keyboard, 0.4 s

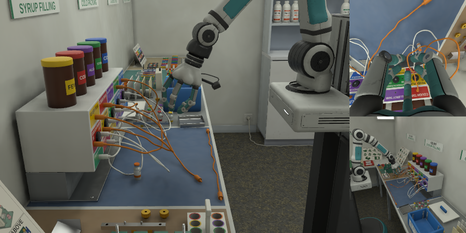R -6 349 1110, -39 92 -5, -78 -36 -51, 33, tips 0 -25 147, 23 -7 146, 15 20 146, -15 20 146, -23 -7 147. Base. Camera 1375, -1 33 94, 100 2 0

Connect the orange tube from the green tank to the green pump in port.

> d44 f48 s55 k8 e20 l14
